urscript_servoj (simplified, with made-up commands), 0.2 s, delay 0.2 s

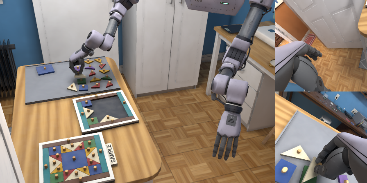R joints -32 55 97 9 -59 96, 306 -633 78, 0 0 -100, 38 -92 0, 5, tips 15 35 125, 21 54 125, 5 55 125, -12 41 61, -27 38 55. L joints 19 -12 81 -12 -64 2, 594 186 104, 0 0 -100, -100 0 0, 96, tips 15 12 123, 26 -105 124, 5 -106 125, -16 -106 122, -40 -102 103. Torso joints 716. Base. Camera 1466 193 894, -77 -31 -56, -38 92 1
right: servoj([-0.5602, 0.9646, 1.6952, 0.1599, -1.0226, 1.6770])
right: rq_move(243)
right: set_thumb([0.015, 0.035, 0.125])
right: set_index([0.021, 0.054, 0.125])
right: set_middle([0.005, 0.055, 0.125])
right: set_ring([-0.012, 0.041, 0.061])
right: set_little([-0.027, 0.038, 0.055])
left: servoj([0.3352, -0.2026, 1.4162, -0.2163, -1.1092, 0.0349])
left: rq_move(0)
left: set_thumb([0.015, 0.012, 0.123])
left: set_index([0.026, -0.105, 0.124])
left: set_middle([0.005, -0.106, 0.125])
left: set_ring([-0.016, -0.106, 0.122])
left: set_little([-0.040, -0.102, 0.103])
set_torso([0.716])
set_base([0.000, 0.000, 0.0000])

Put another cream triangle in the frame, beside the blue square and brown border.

right: servoj([-0.5067, 0.8530, 1.7749, 0.0948, -0.9493, 1.3682])
right: rq_move(255)
right: set_thumb([0.015, 0.041, 0.123])
right: set_index([0.021, 0.051, 0.124])
right: set_middle([0.005, 0.052, 0.124])
right: set_ring([-0.011, 0.041, 0.061])
left: servoj([0.3352, -0.2021, 1.4165, -0.2154, -1.1093, 0.0347])
set_base([0.000, 0.000, -0.0001])
